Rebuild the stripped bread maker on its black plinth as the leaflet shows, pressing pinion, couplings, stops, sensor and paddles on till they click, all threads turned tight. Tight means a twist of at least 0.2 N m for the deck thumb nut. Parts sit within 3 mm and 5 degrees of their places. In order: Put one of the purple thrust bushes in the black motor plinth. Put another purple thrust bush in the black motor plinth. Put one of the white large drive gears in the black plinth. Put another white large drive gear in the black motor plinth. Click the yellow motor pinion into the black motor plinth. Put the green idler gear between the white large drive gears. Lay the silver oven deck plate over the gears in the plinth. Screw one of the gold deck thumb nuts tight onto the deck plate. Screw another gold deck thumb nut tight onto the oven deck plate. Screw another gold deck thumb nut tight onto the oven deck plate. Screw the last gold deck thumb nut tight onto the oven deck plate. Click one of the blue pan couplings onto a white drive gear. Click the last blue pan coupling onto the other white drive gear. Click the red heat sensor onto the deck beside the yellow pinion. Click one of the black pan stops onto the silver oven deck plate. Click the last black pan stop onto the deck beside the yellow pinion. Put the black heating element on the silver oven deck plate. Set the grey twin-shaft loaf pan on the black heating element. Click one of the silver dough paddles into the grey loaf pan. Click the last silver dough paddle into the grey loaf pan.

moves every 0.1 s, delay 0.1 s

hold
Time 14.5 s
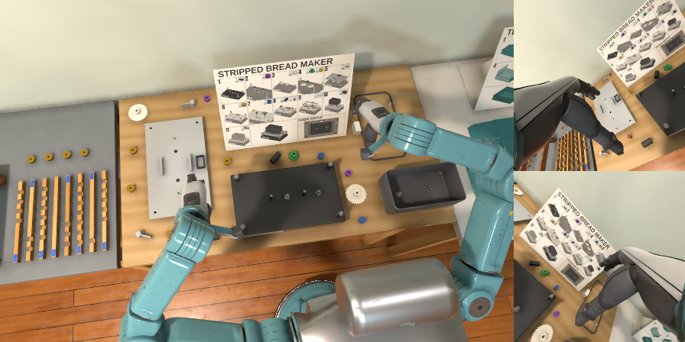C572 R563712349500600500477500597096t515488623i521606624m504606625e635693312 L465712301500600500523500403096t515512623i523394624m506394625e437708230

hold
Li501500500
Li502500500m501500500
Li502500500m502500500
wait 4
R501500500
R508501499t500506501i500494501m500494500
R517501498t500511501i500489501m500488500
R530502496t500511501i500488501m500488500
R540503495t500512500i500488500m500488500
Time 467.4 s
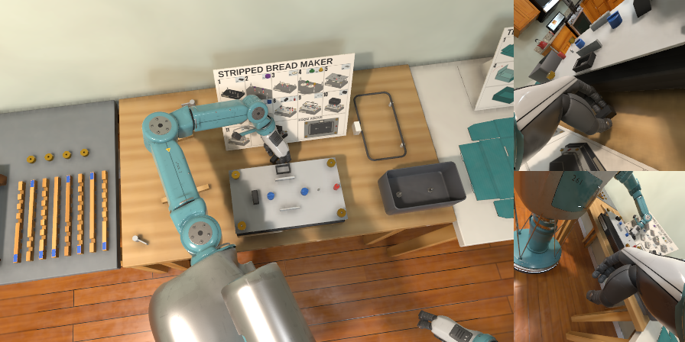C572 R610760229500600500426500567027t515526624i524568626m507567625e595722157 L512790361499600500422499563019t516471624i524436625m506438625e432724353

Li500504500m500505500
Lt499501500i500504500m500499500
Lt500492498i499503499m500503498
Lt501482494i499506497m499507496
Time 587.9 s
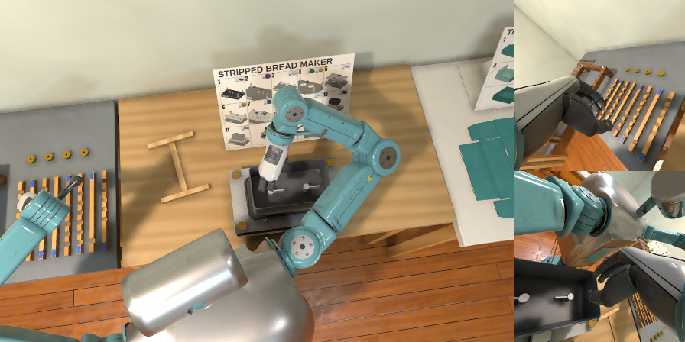C572 R507725323500600499455500411026t515526624i524568625m507567625e571716335 L366730302500600500596500472026t515474624i525433625m506433625e355685231

hold
hold
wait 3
R502500503501503500500
R504499508501506500500
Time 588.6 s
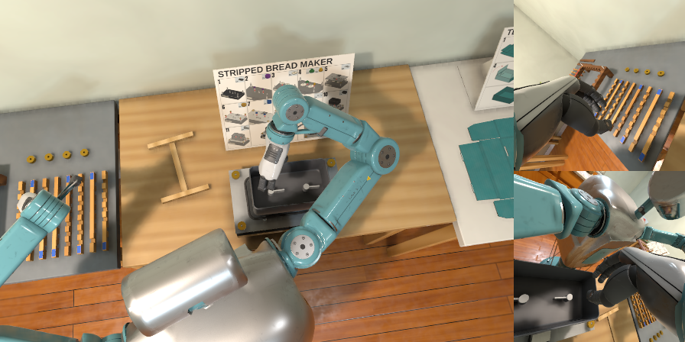C572 R507725323501600500454500411026t515526624i524568625m507567625e571716335 L366730302500600500596500472026t515474624i525433625m506433625e355685231

R506499514500510500500
R508499518500514500500
R509499522500517500500
R510498523500518500500
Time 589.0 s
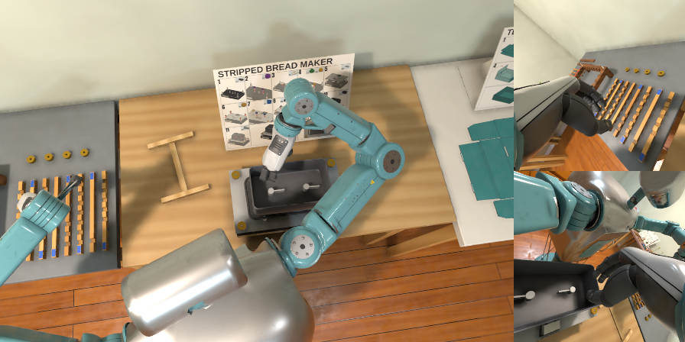C572 R510724331500600500438500422026t515526624i524568625m507567625e575717331 L366730302500600500596500472026t515474624i525433625m506433625e355685231

R510498523500519500500
R510498523501519500500
R510498524501518500500
R510499524500518500500
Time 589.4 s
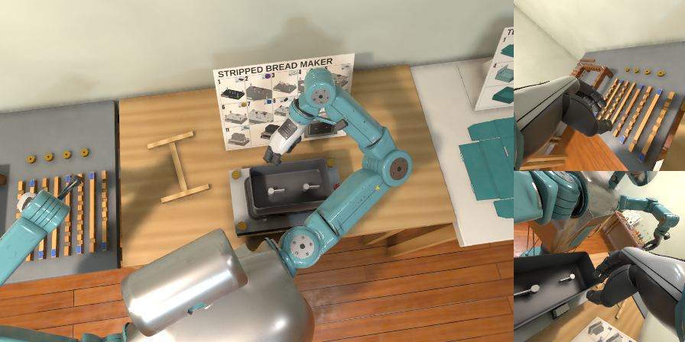C572 R515723341500600500419500441026t515526624i524568625m507567625e579717327 L366730302500600500596500472026t515474624i525433625m506433625e355685231

R510499524500518500500
R510498523501519500500
R510498523501519500500
R510498522500518499500
